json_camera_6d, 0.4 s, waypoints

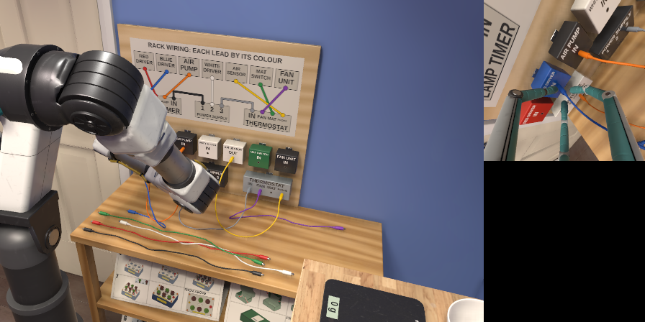R -314 -55 1424, 16 19 97, -19 97 -16, 29, tips 0 -22 200, 17 10 200, -17 10 200. Base. Camera 1629, 4 -87 -50
{"arm": {"position": [-0.314, -0.055, 1.424], "rotation": [0.969, 0.160, -0.189, -0.191, 0.969, -0.160], "gripper": 0.029, "thumb": [0.000, -0.022, 0.200], "index": [0.017, 0.010, 0.200], "middle": [-0.017, 0.010, 0.200]}, "base": [0.000, 0.000, 0.000]}

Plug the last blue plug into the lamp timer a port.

{"arm": {"position": [-0.325, -0.057, 1.374], "rotation": [0.969, 0.160, -0.189, -0.190, 0.969, -0.157], "gripper": 0.041, "thumb": [0.000, -0.027, 0.200], "index": [0.024, 0.013, 0.199], "middle": [-0.024, 0.014, 0.199]}, "base": [0.000, 0.000, 0.000]}
